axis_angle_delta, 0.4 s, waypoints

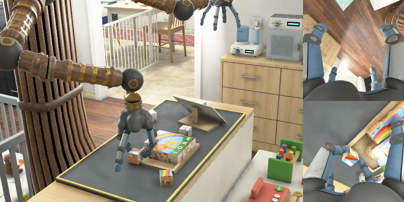R 577 -436 58, 0 4 -100, 99 -10 0, 40, tips 0 -30 179, 132 0 168, 0 30 179, -132 0 168. L 575 755 289, 0 0 -100, 0 -100 0, 195, tips 0 110 179, 110 0 179, 0 -110 179, -110 0 179. Base. Camera 1180 -1656 801, -38 85 -37, 92 39 -4

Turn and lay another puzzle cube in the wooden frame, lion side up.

right position: 0.0 0.0 0.0; gripper: 4.7; thumb: 0.0 -0.2 0.0; index: 1.1 0.0 -0.8; middle: 0.0 0.3 0.0; ring: -1.1 0.0 -0.8
left position: 0.0 0.0 0.0
base: 0.0 0.0 0.0
